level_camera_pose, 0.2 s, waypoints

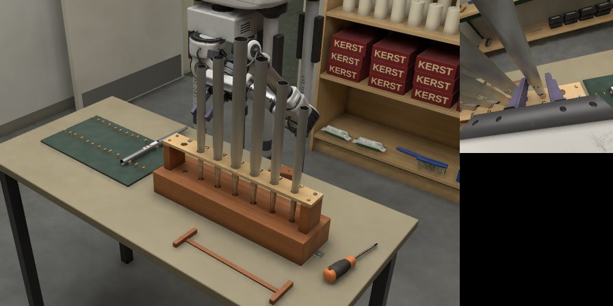R -63 663 1314, -52 53 -67, -79 0 61, 36. Base. Camera 933, 1 51 86, 100 -1 0
R484666579448553433421500561036 B500500500

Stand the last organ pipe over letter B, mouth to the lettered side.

R486666582
